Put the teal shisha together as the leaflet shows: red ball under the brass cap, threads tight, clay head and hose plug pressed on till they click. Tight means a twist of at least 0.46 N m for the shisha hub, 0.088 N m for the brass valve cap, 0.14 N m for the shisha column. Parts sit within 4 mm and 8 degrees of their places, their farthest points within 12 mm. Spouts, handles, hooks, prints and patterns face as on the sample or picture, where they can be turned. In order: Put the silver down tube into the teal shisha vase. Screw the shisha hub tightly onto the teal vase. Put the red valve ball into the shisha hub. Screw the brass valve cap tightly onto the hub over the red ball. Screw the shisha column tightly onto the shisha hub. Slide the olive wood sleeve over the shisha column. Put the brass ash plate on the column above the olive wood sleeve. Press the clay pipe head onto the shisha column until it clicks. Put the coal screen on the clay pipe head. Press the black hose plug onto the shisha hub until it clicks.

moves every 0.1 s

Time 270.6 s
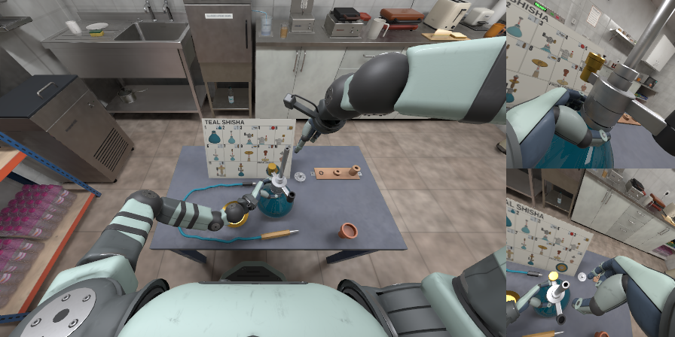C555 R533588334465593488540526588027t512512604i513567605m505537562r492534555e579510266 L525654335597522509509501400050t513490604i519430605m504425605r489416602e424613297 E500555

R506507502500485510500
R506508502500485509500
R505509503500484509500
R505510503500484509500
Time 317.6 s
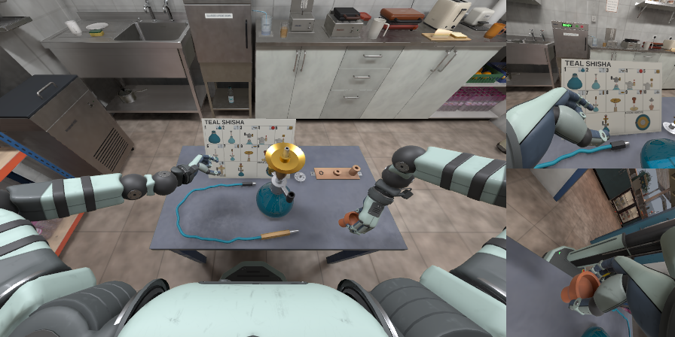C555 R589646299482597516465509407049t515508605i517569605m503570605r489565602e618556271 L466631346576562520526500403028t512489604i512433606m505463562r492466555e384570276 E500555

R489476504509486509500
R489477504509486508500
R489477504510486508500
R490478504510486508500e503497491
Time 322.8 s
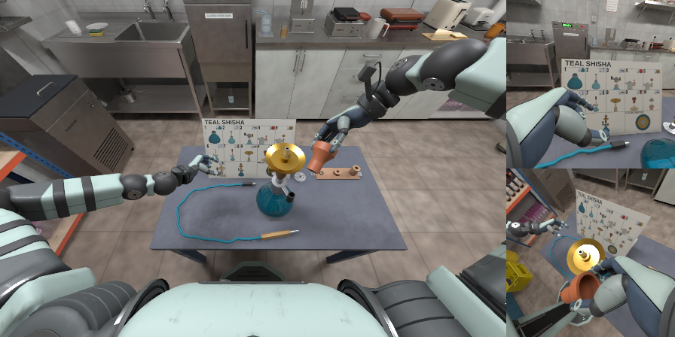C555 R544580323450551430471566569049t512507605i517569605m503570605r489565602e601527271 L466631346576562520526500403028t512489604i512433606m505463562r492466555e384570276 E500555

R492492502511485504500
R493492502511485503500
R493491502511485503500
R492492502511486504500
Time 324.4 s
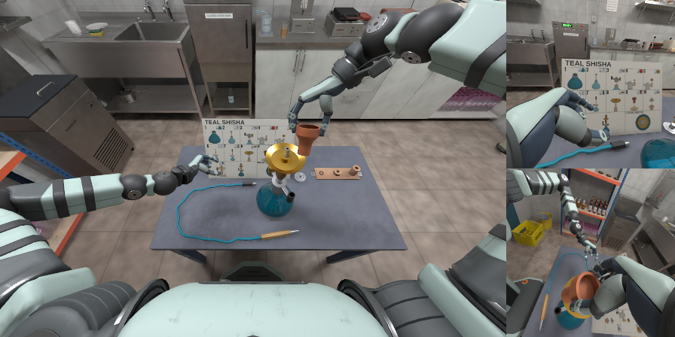C555 R533570329496589454408514536049t512507605i517569605m503570605r489565602e589521275 L466631346576562520526500403028t512489604i512433606m505463562r492466555e384570276 E500555

R494497500511485503500
R495498500511485503500t505546484m500484497
R495498500511485503500
R495498500510485503500
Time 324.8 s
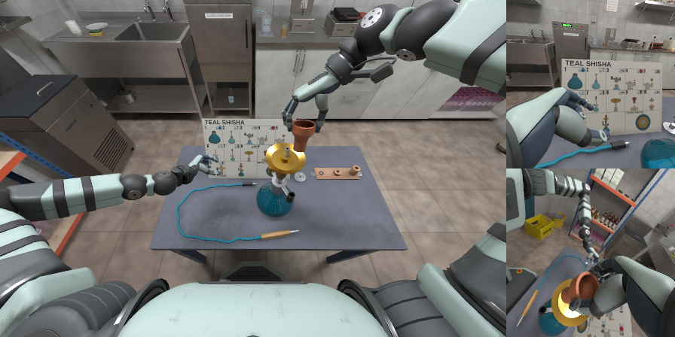C555 R530570330501595469401506516049t514507605i517569605m502570605r489565602e586519276 L466631346576562520526500403028t512489604i512433606m505463562r492466555e384570276 E500555

R495499500510485503500
R495499500511485503500
R496499500511485503500
R496499500511485503500
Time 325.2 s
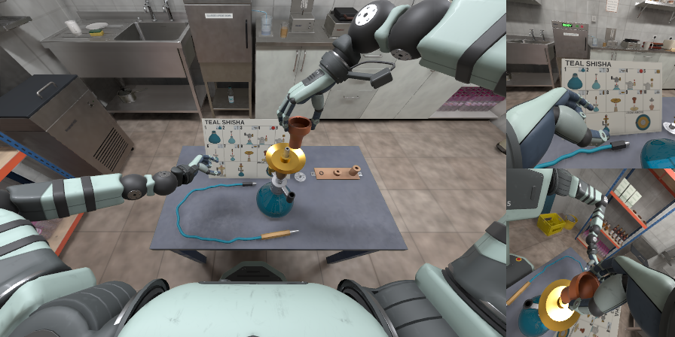C555 R528570331502599485400501493049t515507605i517569605m502570605r489564602e584518276 L466631346576562520526500403028t512489604i512433606m505463562r492466555e384570275 E500555

R496499500511485502500t501546484r501493499
R496503500509487502500
R497510500507490502500
R499512500505494501500
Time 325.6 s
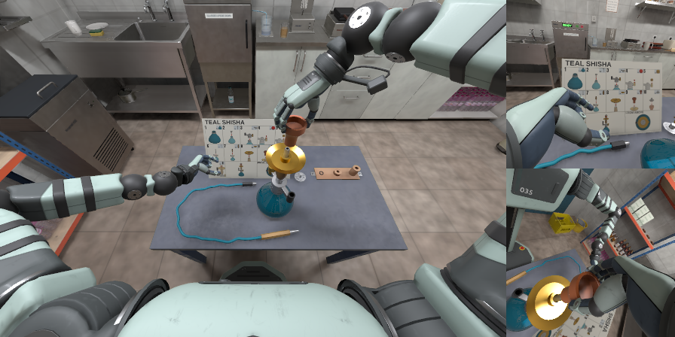C555 R526572333500600499404500474049t515507605i517569605m502570605r489564602e582518276 L466631346576562520526500403028t512489604i512433606m505463562r492466555e384570276 E500555

R500506499
hold
Rt500546484
hold
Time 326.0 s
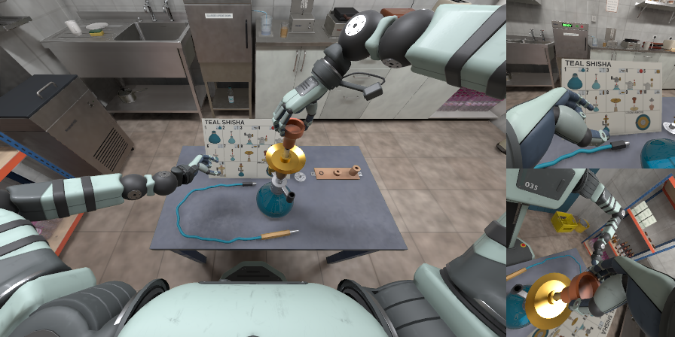C555 R526573333500600501404500472049t514507605i517569605m502570605r489564602e582517276 L466631346576562520526500403028t512489604i512433606m505463562r492466555e384570276 E500555

hold
R501504498499500500500
R501509498
R500511498e502505506
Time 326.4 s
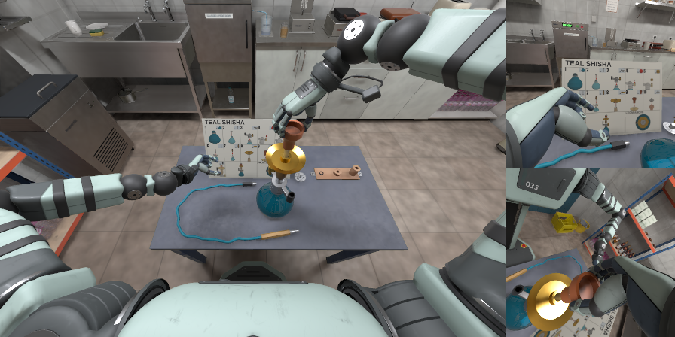C555 R526575332500600500404500472049t513507605i517568605m502570605r489565602e582518277 L466631346576562520526500403028t512489604i512433606m505463562r492466555e384570276 E500555

R500510499
R501509499
R501510498
R500513498
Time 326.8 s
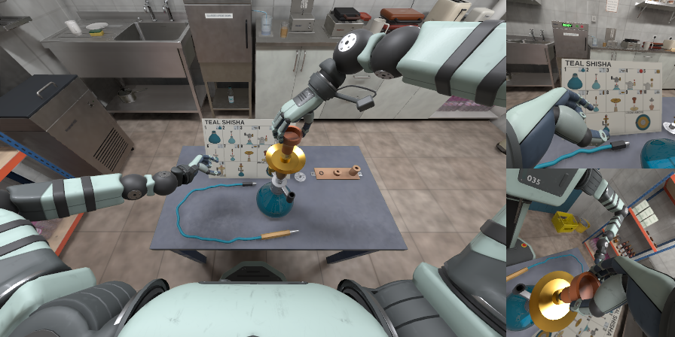C555 R526580332500600500404500472049t513507605i517568605m502570605r489565602e583519278 L466631346576562520526500403028t512489604i512433606m505463562r492466555e384570276 E500555

R501517499
R501516499
R501515499
R501515499t504547483i500473493
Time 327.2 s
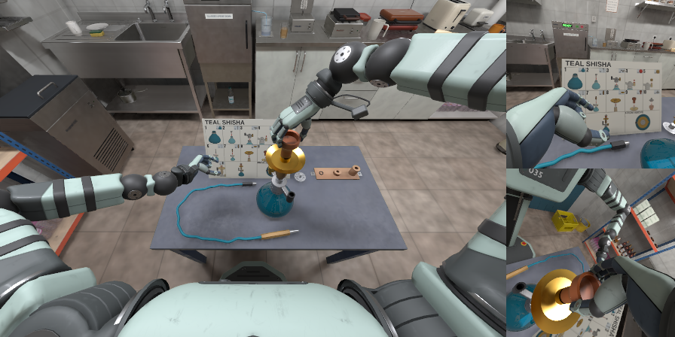C555 R525584333500600502404500472049t513507605i517568605m502569605r489564602e583520280 L466631346576562521526500403028t512489604i512433606m505463562r492466555e384570276 E500555

R501517499
R502517500
hold
hold
R502511500
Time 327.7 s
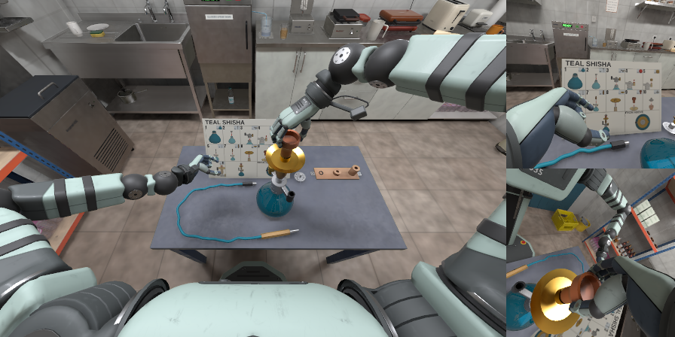C555 R525584334499600503404500471049t513506604i519567605m502568605r489563602e582520281 L466631347576562521526500403028t512489604i512433606m505463562r492466555e385570277 E500555

R502506500
R502501500
R502497499
R502497498499500500500
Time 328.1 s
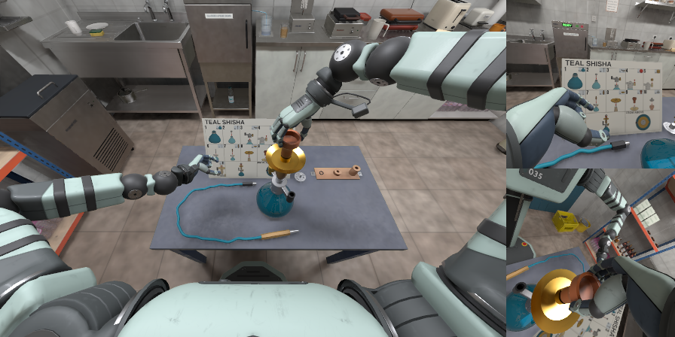C555 R526583333500600500404500471049t513506604i519567605m502569605r489564602e582519279 L466631346576562520526500403028t512489604i512433606m505463562r492466555e384570276 E500555

R501497498
hold
hold
Rt501526496i499486498m501492499r500496499
Rt501500500i500499500m500499500r500499500
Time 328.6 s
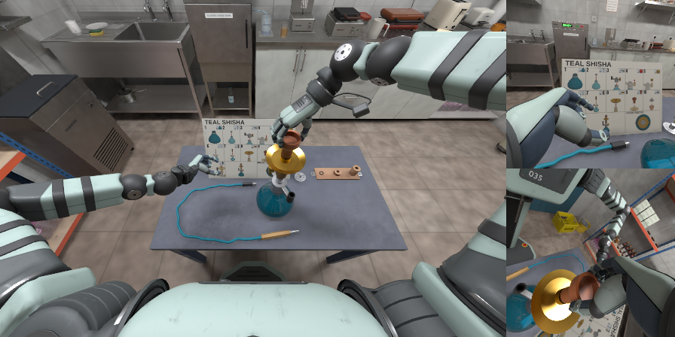C555 R526583332500600500404500471050t513506604i519568605m502570606r489564602e582519279 L466631346576562520526500403028t512489604i512433606m505463562r492466555e384570275 E500555

Rt500499500i500501500m500501500r500501500
hold
Rt500501500i500501500m500501500r500502500
Rt500501500m500501500
Rt500497500i500504500m500505500r500506500
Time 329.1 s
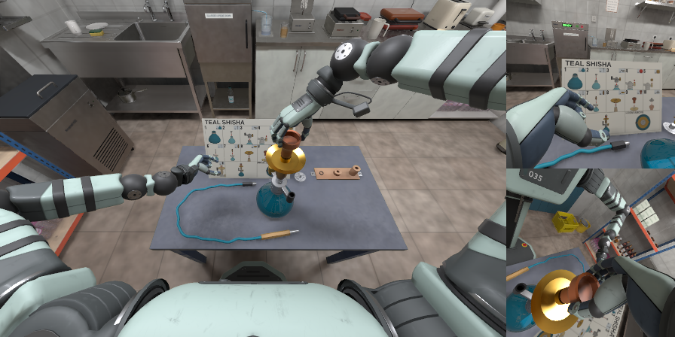C555 R526583332500600500404500471054t514504604i519570605m502571606r489566602e582519279 L466631346576562520526500403028t512489604i512433606m505463562r492466555e384570275 E500555

R501500499t499494500i499508500m500508500r500510500
Rt499494500i499510500m501510500r501512500
Rt499494500i499510500m501510500r501511500
Rr500508500
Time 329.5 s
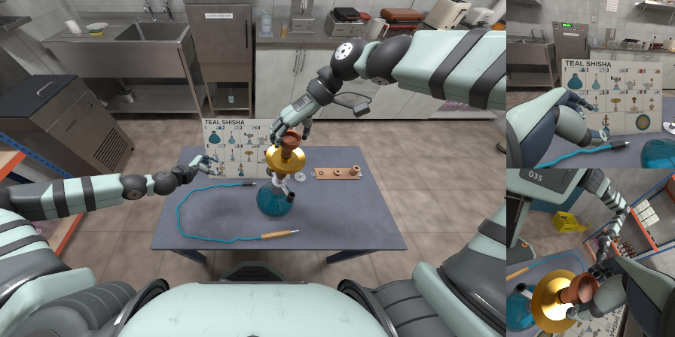C555 R526583332500600500404500471072t513497604i518581606m503582606r490579602e582519279 L466631346576562520526500403028t512489604i512433606m505463562r492466555e384570276 E500555

Rt500499500i500502499m500502499
Ri500499500
Rm500498500
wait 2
R501489499500501501500
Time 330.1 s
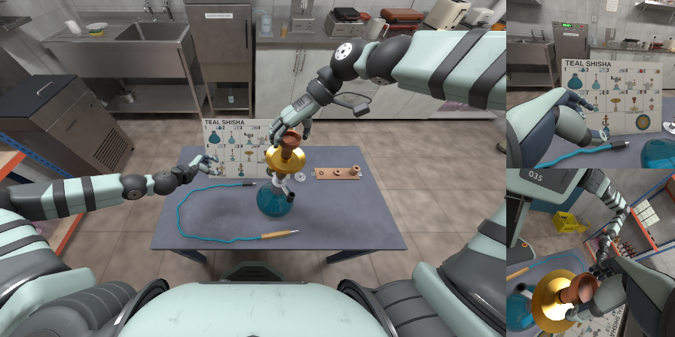C555 R526583332500600500404500471074t513496604i518582605m503583605r489583602e582519279 L466631346576562520526500403028t512489604i512433606m505463562r492466555e384570276 E500555

R503479501499503501500
R507477507497507503500
R510481512495512506500
R513490515494515507500
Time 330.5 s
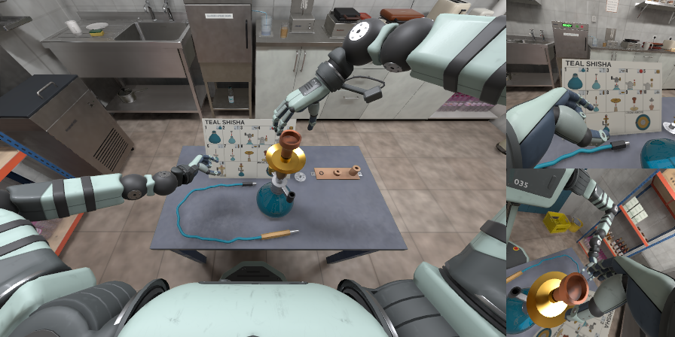C555 R528574336495600496402494482074t513496604i518582605m503583605r489583602e586521279 L466631346576562520526500403028t512489604i512433606m505463562r492466555e384570276 E500555

R513497515493516507500
R513502514493516506500
R512505513494515506500
R511509512494515507500
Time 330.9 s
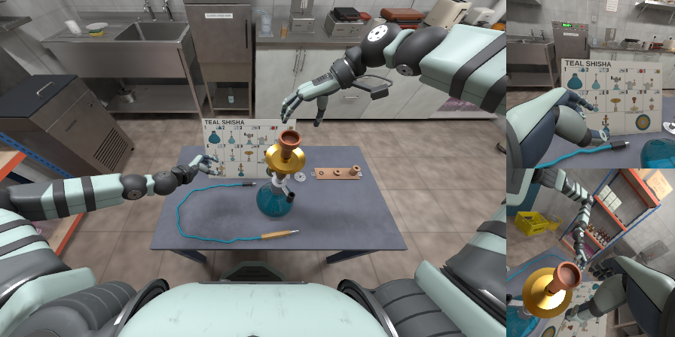C555 R533575342483598488401484507074t513496604i518582605m503583605r489583602e593527280 L466631346576562520526500403028t512489604i512433606m505463562r492466555e384570275 E500555

R511513511494516507500
R512517511494516507500
R512519510494515507500
R512522509494515506500
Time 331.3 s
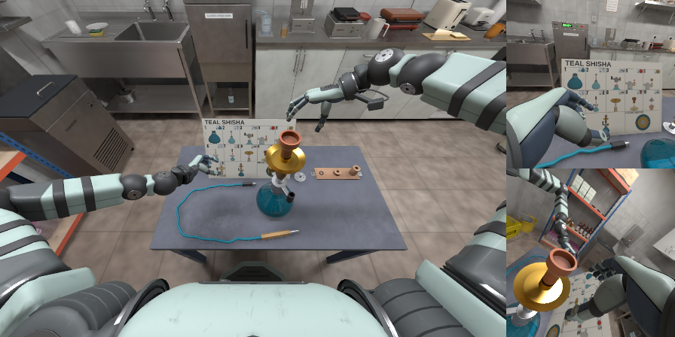C555 R537582347470594484408476531074t513496604i518582605m503583605r489583602e600534280 L466631346576562520526500403028t512489604i512433606m505463562r492466555e384570275 E500555

R512524509494516506500
R512526508494516507500
R512528507493515507500
R512529507493515507500
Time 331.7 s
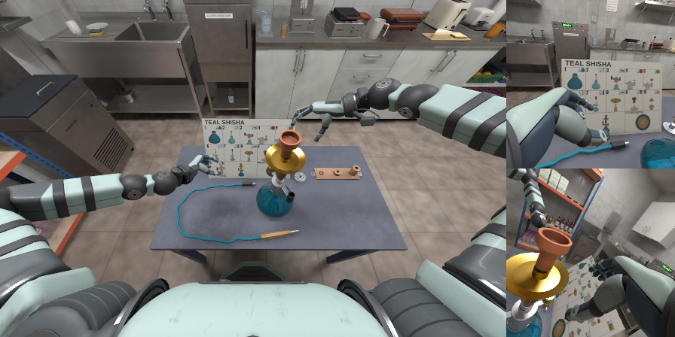C555 R542593351457589484421471554074t513496604i518582605m503583605r489583602e606543280 L466631346576562520526500403028t512489604i512433606m505463562r492466555e384570276 E500555

R512530507494516507500
R512531506494516506500
R512532505494515506500e512525498
R512533504494515507500
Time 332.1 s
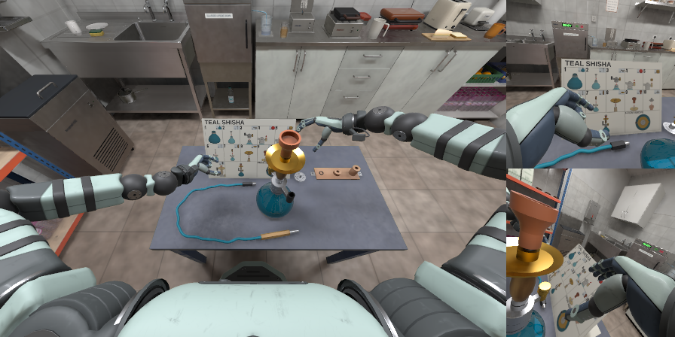C555 R547607355445582487439471574074t513496604i518582605m503583605r489583602e611552279 L466631346576562520526500403028t512489604i512433606m505463562r492466555e384570275 E500555

R513534504494516507500
R513535504494516507500
R513535504493516506500
R514535503493516506500
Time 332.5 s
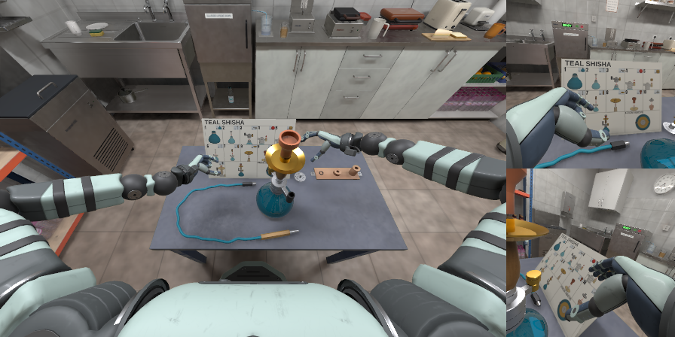C555 R552622357434575493462474589074t513496604i518582605m503583605r489583602e615562278 L466631346576562520526500403028t512489604i512433606m505463562r492466555e384570276 E500555

R514536503494516507500
R514537503494515507500
R515538503494516507500
R515539503494516506500
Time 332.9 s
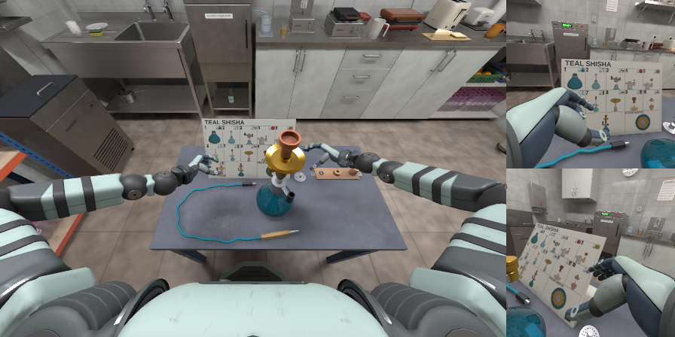C555 R558639359426567503487481597074t513496604i518582605m503583605r489583602e616572279 L466631346576562520526500403028t512489604i512433606m505463562r492466555e384570276 E500555

R515540503494516506500
R515541503494516507500
R516542502493515507500
R516542503493515507500
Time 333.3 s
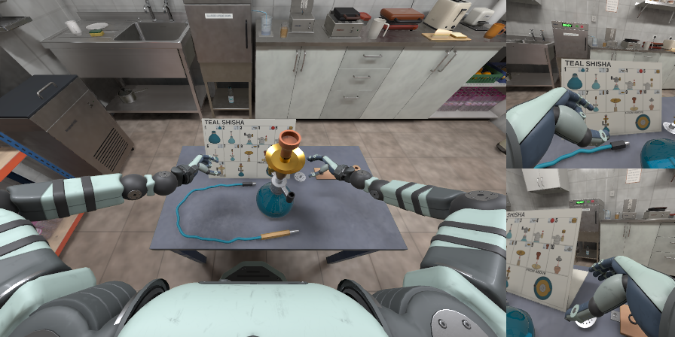C555 R565657361422561515511491599074t513496604i518582605m503583605r489583602e614584281 L466631346576562520526500403028t512489604i512433606m505463562r492466555e384570276 E500555

R515541503494515506500
R512534502496512505500
R509525501497509504500
R505512500498505502500
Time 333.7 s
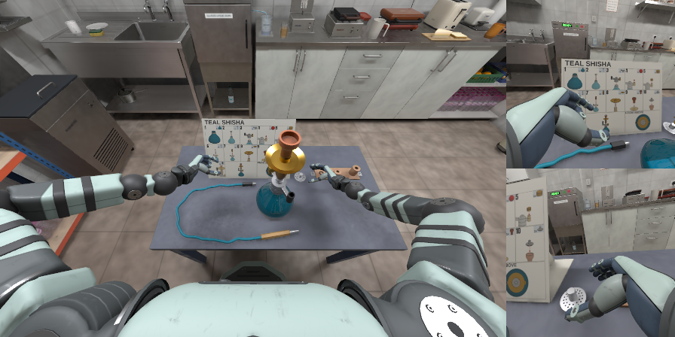C555 R571672363420555525529500596074t513496604i518582605m503583605r489583602e609595282 L466631346576562520526500403028t512489604i512433606m505463562r492466555e384570275 E500555

R501503500499502500500
hold
hold
hold
Rt500499500i499501500m500495499r500499500
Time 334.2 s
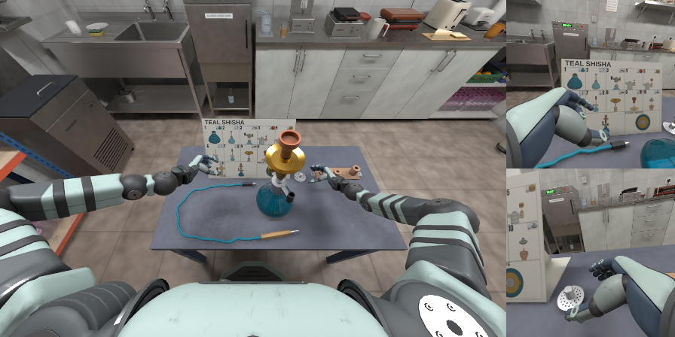C555 R571673363421556526531500595074t513496604i518582605m503583605r489583602e609596282 L466631346576562520526500403028t512489604i512433606m505463562r492466555e384570276 E500555

Rt500497500i498503499m500476494r500484498
Rt500495500i496505499m501459476r501460485
Rt500495499i496505498m502463463r502455464
Rm501480467r502471459
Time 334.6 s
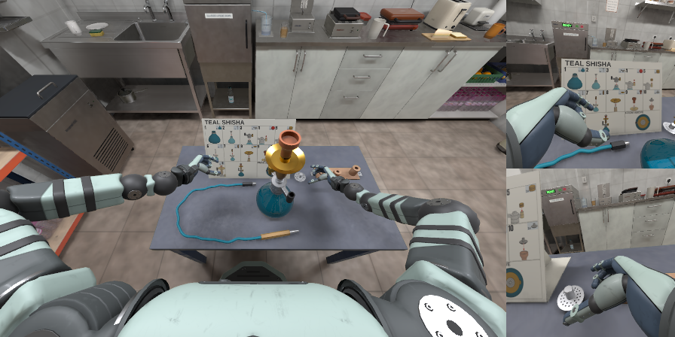C555 R571673363421556525531500595062t512491604i514588604m504542582r490543586e609596282 L466631346576562520526500403028t512489604i512433606m505463562r492466555e384570276 E500555

Rm501494484r502490473
Rm501498494
Rm500500496r500499495
Rm500500497r500500496
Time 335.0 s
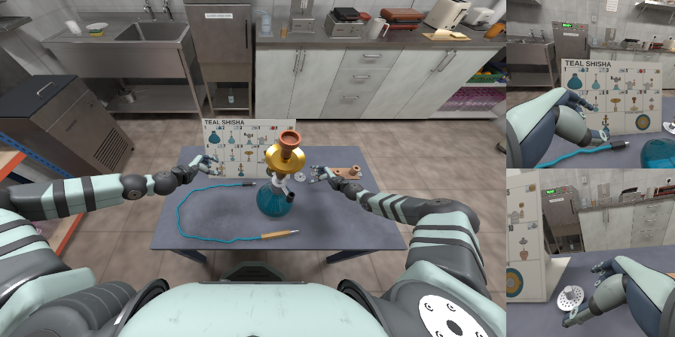C555 R571673363421556525531500595058t512490603i513585605m505536564r492533559e609596282 L466631346576562520526500403028t512489604i512433606m505463562r492466555e384570276 E500555

hold
hold
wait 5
R497501500t500506501i500499500
R494503501t500509501i500495500
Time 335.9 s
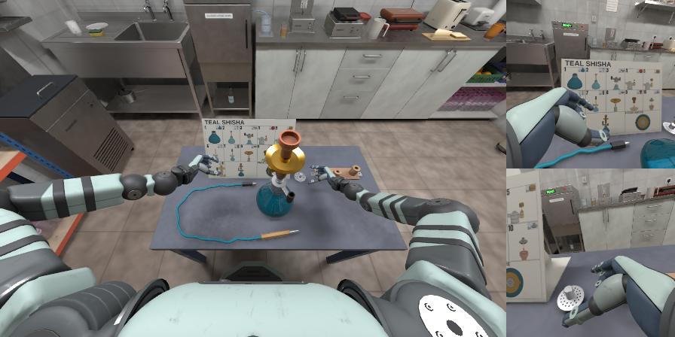C555 R571673363421556525531500595057t513491604i513584605m505537563r492534556e609596283 L466631346576562520526500403028t512489604i512433606m505463562r492466555e384570276 E500555

R491505502t500511501i500493500
R490506503501500500500t500511500i500493499
R490506503t500511500i500495499
R490506502t500511500i500494499
